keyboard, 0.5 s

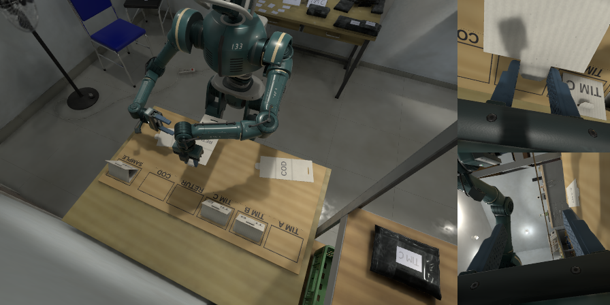R -277 869 666, 87 -1 -50, 0 100 -1, 70. L -162 871 483, 0 100 -2, 93 0 -36, 35. Base. Camera 1050, 0 85 52, 100 0 0

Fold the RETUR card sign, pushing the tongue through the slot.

R> d87 f3 s33 q3 x38 L> a32 r8 w10 e3 x2
